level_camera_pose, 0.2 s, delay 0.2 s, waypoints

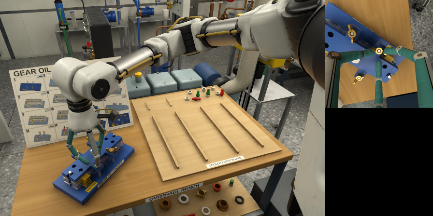R -210 536 495, 0 100 0, -44 0 -90, 24, tips 0 -18 199, 17 9 200, -16 9 200. Base. Camera 1483, 0 56 83, 100 -1 0
R448634374500600500456500410024t500500500i500500500m500500500 B500500500

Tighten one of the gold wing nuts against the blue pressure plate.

R448634374499600500441499419022t500496502i477503494
